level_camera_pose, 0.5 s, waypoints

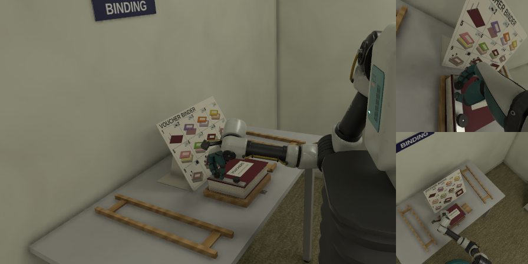R 23 601 1119, 0 100 0, -45 0 89, 31, tips 15 24 124, 24 70 126, 6 70 125, -10 41 64, -21 39 57. Base. Camera 696, -3 36 93, 100 9 0
R506650530500600500455500589031t500500500i500500500m500500500r500500500l500500500 B500500500

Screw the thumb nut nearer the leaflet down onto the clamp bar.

R506650530501600500403501525030r500500501l500500502
